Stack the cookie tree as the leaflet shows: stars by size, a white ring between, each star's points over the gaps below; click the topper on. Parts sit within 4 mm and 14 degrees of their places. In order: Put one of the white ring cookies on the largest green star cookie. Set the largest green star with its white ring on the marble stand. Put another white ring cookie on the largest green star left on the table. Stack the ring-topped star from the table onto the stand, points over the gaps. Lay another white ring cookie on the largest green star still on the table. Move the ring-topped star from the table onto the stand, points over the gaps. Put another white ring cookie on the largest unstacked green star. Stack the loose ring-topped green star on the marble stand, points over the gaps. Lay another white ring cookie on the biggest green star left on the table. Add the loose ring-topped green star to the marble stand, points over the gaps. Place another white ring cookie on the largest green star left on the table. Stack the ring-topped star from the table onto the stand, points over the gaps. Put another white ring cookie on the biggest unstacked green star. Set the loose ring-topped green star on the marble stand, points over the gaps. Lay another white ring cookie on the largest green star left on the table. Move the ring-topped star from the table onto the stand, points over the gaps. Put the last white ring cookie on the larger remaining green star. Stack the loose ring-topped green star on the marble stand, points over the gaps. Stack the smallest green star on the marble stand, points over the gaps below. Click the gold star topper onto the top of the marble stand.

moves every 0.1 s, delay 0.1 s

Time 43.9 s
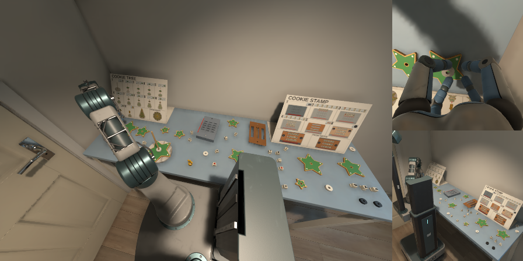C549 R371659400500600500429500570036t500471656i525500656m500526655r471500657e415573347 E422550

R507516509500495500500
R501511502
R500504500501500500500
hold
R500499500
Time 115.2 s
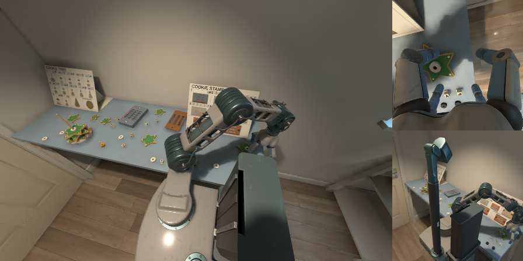C549 R593662354500600500536500407112t500434658i566500658m500565658r434500658e531567335 E422550

R500500501
hold
R500500500
hold
R500504499
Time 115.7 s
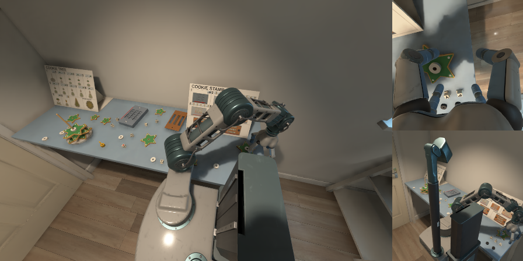C549 R593662354500600500536500407112t500434658i566500658m500565658r434500658e531567335 E422550

R500512500
R500516500
R500513500
R500509500t500502500i498500500m500498500r502500500
R500506500500500499500t500505500i492500500m500493500r507500500
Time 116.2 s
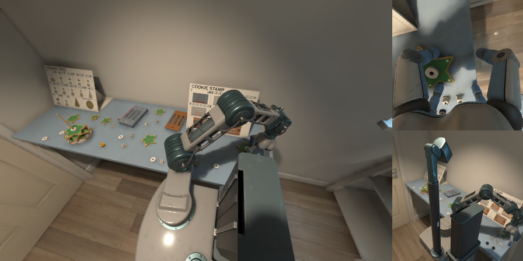C549 R593669354500600500536500407112t500434658i566500658m500565658r435500658e533569335 E422550

R500504500t500501500i498500500m500498500r501500500
R499502500499500499500t500505500i493500500m500493500r507500500
Rt500508499i489500499m500489499r513500499
hold
R500502499t500509500i490500499m500490499r512500499
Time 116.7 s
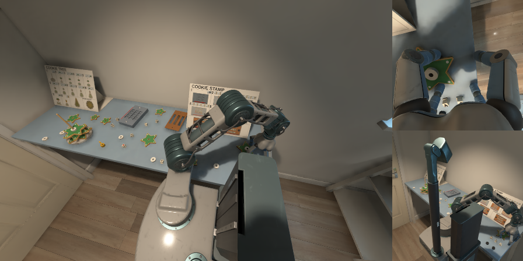C549 R593669355501600500536499407097t500440657i556500657m500556657r441500657e533569336 E422550

Rt500510500i491500499m500491499r513500499
Rt500511500
Ri495500499m500495499r512500499
Ri497500500
hold
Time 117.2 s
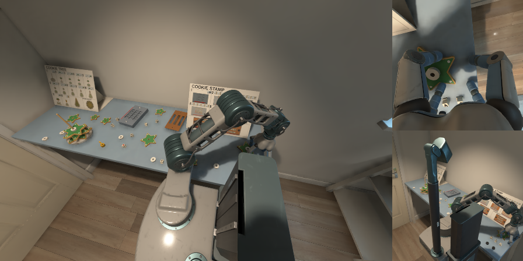C549 R593669355501600500536500407083t500443657i545500656m500545656r444500657e533569336 E422550

R500500499500500500500
R500497499
R498489501500500501500
R494480503
R483475509500499500500
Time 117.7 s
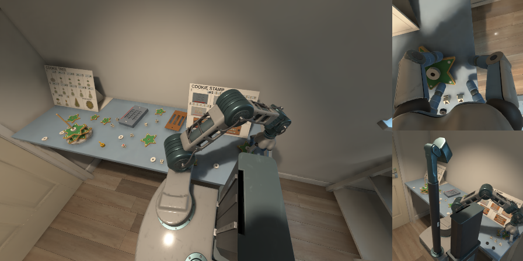C549 R592665355500600500536500407082t500444657i544500656m500545656r443500657e531567335 E422550

R469474515500497500500
R459476519500494500500
R456480520500492500500
R455483520499490500500
R454483520499489500500
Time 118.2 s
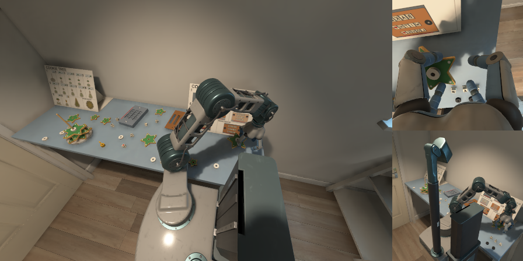C549 R571653365501600500547500412082t500444657i544500656m500545656r443500657e511558337 E422550

R454483519500489501500
R454484518500489501500
R453484516500489501500
R452483515500489501500
R452483514500489501500
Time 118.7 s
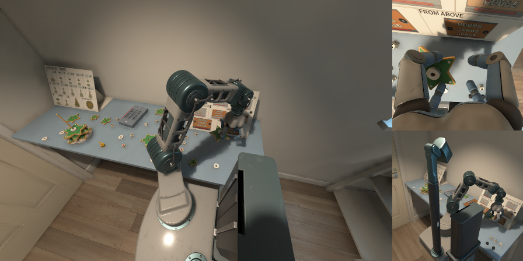C549 R545644374500600500565500424082t500444657i544500656m500545656r443500657e491552334 E422550

R452483513500488501500
R452483511500488500500r513501499
R451483508499488500500r513501499
R451483506499487501500r513501499
R451483505500487501500r513502499
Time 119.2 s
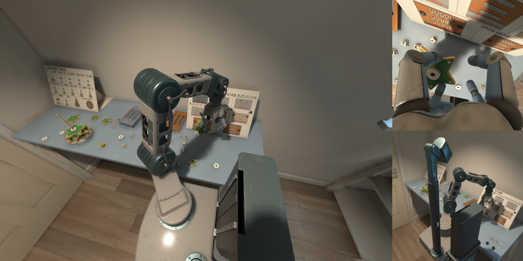C549 R519634379501600500580499441081t500444657i544500656m500545656r443500657e472548328 E422550

R451483503500488501500r513502499
R450483500500488501500r513502499
R450483499500488500500r514502498
R450483497500488500500r514502498
R451483495500488501500r514502498
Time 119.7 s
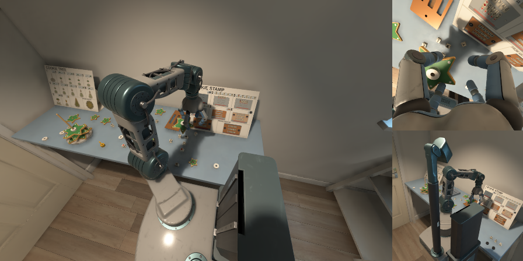C549 R491625379501600500592499461081t500444657i544500656m500545656r443500657e457546316 E422550

R451483494499488501500r513502499
R451483493499489501500r513502499
R451484492500489501500r513503499
R451484491500490500500r513503498
R451483490500490500500r513503498
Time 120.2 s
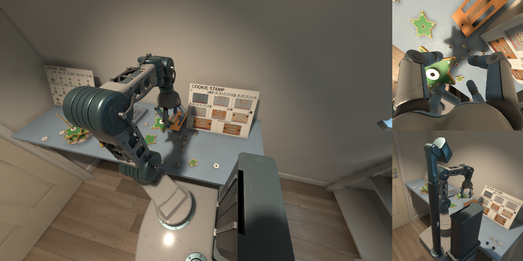C549 R464616375501600500598499481081t500444657i544500656m500545656r443500658e449546304 E422550

R452484490500491501500r513503498
R455485489499493501500r513503499
R463487491499495501500r513503499
R472491493500496500500r513503499
R485495497t500507499r513503499
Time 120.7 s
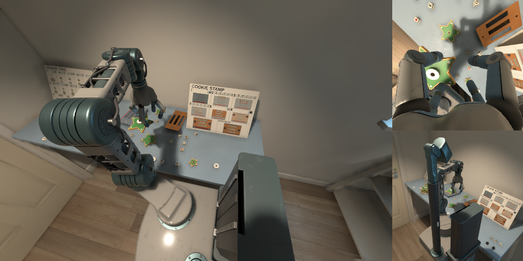C549 R442609369501600500600499493081t500444657i544500656m500545656r443500657e446546297 E422550

Rr513503499
Rr513503499
R501500500499500501500r513503499
Rr513503499
Rr513503499
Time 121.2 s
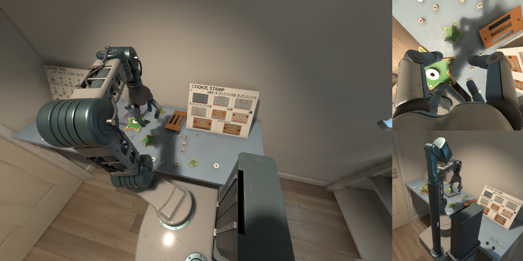C549 R441608369500600500600500494081t500444657i544500656m500545656r443500658e445546297 E422550

Rr513503499
Rr513504499
Rr513504498 B504500500
Rr513504498 B512500500
Rr513504498 B520500500
Rr513504499 B528500500
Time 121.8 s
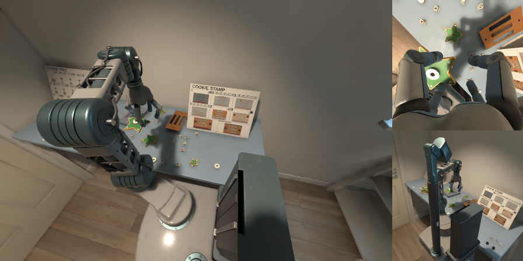C549 R441608369500600500600500494082t500444657i544500656m500545656r443500657e444546298 E422550

Rr513504499 B535500500
Rr513504499 B542500500
Rr513504499 B548500500
Rr513504499 B554500500
Rr513504499 B558500500
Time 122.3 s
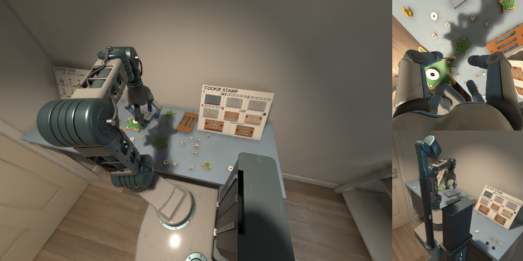C549 R441608369500600500600500494082t500444657i544500656m500545656r443500658e442546298 E422550

Rr513504499 B562500500
Rr513504499 B565500500
Rr513504499 B567500500
Rr513504498 B568500500
Rr513504498 B569500500
